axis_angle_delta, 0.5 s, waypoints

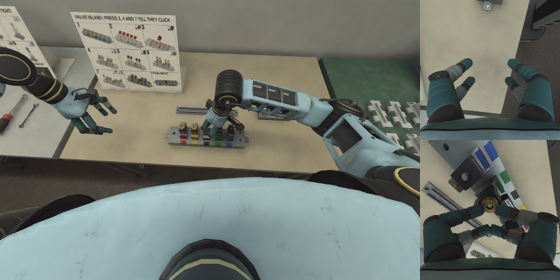R 376 -48 92, 11 11 -99, -72 69 0, 14, tips 19 -15 108, 19 15 108, -19 6 108, -19 -6 108. L 388 322 166, 0 -22 -98, -100 2 0, 58, tips 19 37 131, 19 -37 131, -19 -36 131, -19 37 131. Base. Camera 110 -4 574, 39 -4 -92, -9 -100 0

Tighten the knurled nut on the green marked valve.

right position: 0.2 -0.2 -0.2; rotation: 0.02 -0.04 -1.00 7.9; gripper: 0.0; thumb: 0.0 0.3 -0.2; index: 0.0 -0.5 -0.3; middle: 0.0 -0.3 -0.2; ring: 0.0 0.3 -0.2
left position: 0.0 0.0 0.0; rotation: -0.99 0.10 -0.04 0.6; gripper: 5.8; thumb: 0.0 0.0 0.0; index: 0.0 0.0 0.0; middle: 0.0 0.0 0.0; ring: 0.0 0.0 0.0
base: -0.1 0.0 0.0
